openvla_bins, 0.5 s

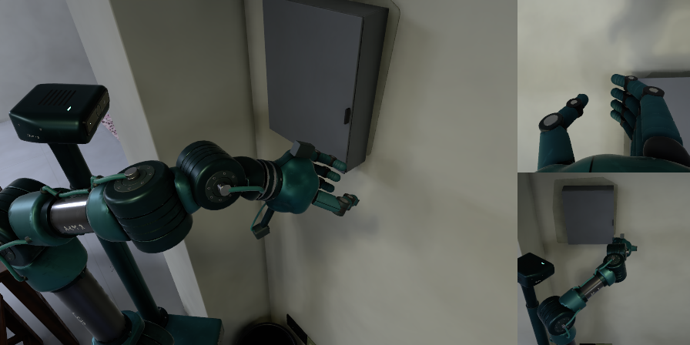R 134 28 598, 80 10 59, -46 -53 72, 35, tips 0 -35 145, 35 19 147, 12 19 147, -12 19 147, -35 19 147. Camera 1818, -7 -77 -63

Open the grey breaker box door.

120 79 123 158 131 66 25 128 139 125 128 123 127 128 123 127 128 123 127 128 123 127
